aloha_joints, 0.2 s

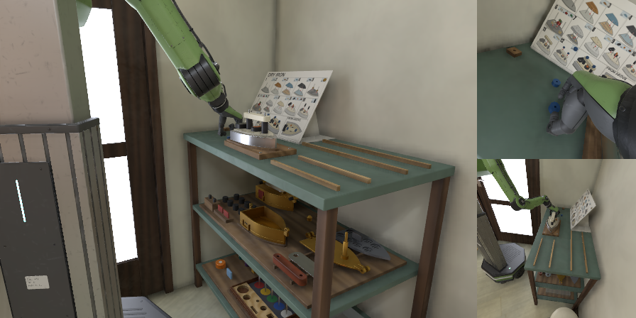R joints -4 32 89 -57 68, 463 -438 816, 15 5 -99, 57 -82 5, 20, tips 17 23 107, 17 71 108, 6 44 74, -10 40 66. Torso joints 797. Base. Camera -775 -401 1050, 96 -6 -26, -6 -100 -1
[-0.066, 0.561, 1.545, -1.003, 1.188, 0.21, 0.017, 0.023, 0.107, 0.017, 0.071, 0.108, 0.006, 0.044, 0.074, -0.010, 0.040, 0.066, 0.797, 0.000, 0.000, 0.000]

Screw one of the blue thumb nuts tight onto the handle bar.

[-0.054, 0.551, 1.499, -0.960, 1.168, 0.20, 0.017, 0.022, 0.107, 0.017, 0.071, 0.108, 0.006, 0.044, 0.075, -0.010, 0.040, 0.066, 0.797, 0.000, 0.000, 0.000]
